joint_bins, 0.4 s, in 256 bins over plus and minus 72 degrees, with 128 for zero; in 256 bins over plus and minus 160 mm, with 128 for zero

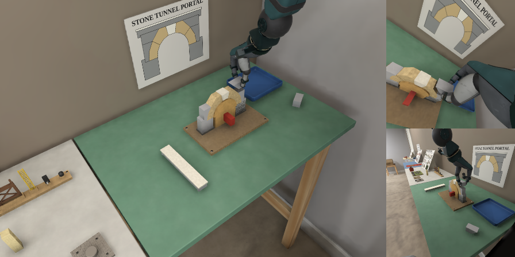R joints 48 54 105 -12 4, 444 -403 129, -2 8 -100, 63 -78 -8, 10, tips 16 30 124, 16 66 125, 6 43 69. Torso joints 869. Base. Camera 360 356 655, 22 -69 -69, -97 -25 -5

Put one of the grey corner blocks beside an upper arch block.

128 130 127 126 125 0 128 128 128 128 128 128 128 128 128 128 128 128 128
